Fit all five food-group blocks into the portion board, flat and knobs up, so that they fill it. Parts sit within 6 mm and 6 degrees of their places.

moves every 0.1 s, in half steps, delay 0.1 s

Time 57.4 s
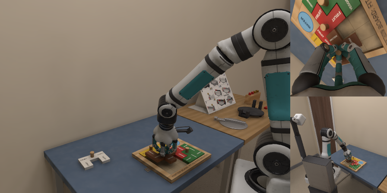C517 R527626458503594534422523442013t500487647i512496646m509513646r492512647l486496647e587497398

R502512500500500500500
R502508500
R502504502
R504500502
R504498502502500498500
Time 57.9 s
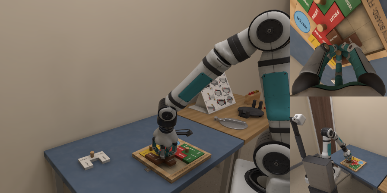C517 R527628458504594534422524442013t500487647i512497646m509513646r492512647l486496647e586497399

R502498500504500497500
R500500500505500495500
R500500500505500495500
R498504500
R498506500
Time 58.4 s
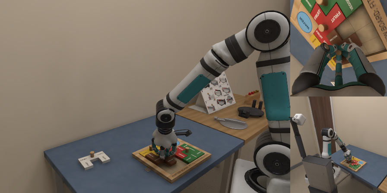C517 R527629459507593537423529443013t500487647i512497646m509513646r492512647l486496647e583498399

R500506502500500498500
R502506500
hold
R502500500
hold
hold
